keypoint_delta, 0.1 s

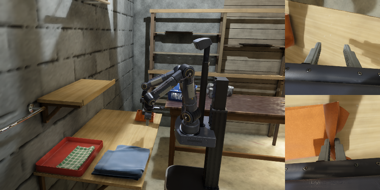R 34 674 1859, -2 98 -17, -13 -17 -98, 10. L 52 640 1553, -3 90 43, -13 42 -90, 50. Base. Camera 770, 1 27 96, 100 -2 0

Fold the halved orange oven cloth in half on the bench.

R502490526499498479501497490 L500500500 B500500500
